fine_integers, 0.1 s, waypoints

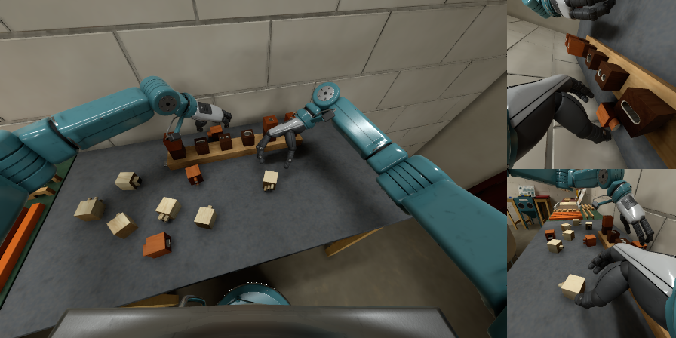R 493 -64 68, -62 18 -77, 27 96 1, 59, tips 15 10 125, 21 84 126, 4 84 126. L 652 140 73, 48 15 -87, -29 96 0, 75, tips 15 -2 125, 21 -91 126, 4 -92 126. Base. Camera 165 0 459, 61 0 -79, 0 -100 0
49265,-6382,6772,-3308,-24284,-1270,5913,1517,977,12460,2128,8374,12560,391,8408,12562,65242,14039,7284,-3900,25915,1027,7496,1517,-157,12461,2146,-9110,12561,436,-9196,12564,0,0,0

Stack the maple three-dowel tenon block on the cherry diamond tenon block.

47684,-5964,4585,-3371,-24315,-1196,4915,1517,1477,12459,2128,7874,12560,391,7908,12562,65234,14036,7298,-3785,25938,1016,7469,1463,-205,12458,2151,-9132,12559,439,-9218,12565,-10,39,-6
